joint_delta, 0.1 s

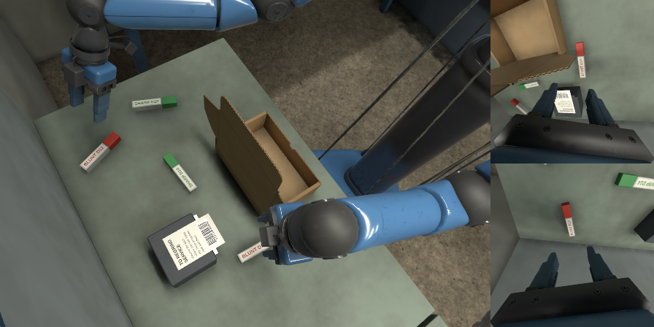R joints 23 44 53 18 -78 -46, 718 -414 182, 40 16 -90, -38 93 0, 55. L joints -18 21 94 12 -106 -1, 545 20 185, 9 -23 -97, 40 90 -18, 55. Torso joints 780. Base. Camera 700 71 828, -28 -28 -92, -83 55 9

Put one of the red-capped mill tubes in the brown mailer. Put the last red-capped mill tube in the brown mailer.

R500500504500495501500 L501502502500496500500 T476
